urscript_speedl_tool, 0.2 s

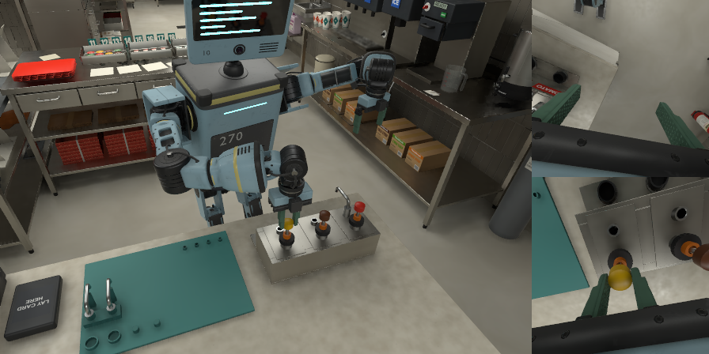R 76 705 721, 0 100 0, 94 0 33, 31. L 384 610 1130, 0 100 0, 84 0 54, 110. Base. Camera 906, 1 60 80, 100 -2 0

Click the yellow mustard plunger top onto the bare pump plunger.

speedl(in_tool([0.001, 0.000, 0.029, 0.00, 0.00, 0.00]), a=5) # right
rq_move(252) # right
speedl(in_tool([0.000, 0.000, 0.000, 0.00, 0.00, 0.00]), a=5) # left
rq_move(0) # left
set_base([0.000, 0.000, 0.00])
